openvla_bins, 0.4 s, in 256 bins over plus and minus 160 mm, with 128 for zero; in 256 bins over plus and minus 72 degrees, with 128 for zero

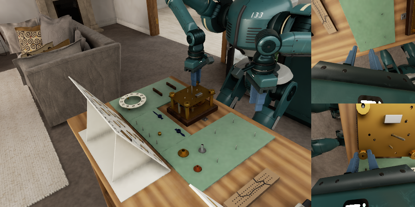R 187 -101 1045, 10 82 56, -67 47 -57, 24. L 331 0 744, 10 82 56, -4 -56 83, 34. Base. Camera 621, -10 -82 -56

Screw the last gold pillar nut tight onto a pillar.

128 128 128 128 127 127 90 128 128 128 128 128 128 79 128 128 128
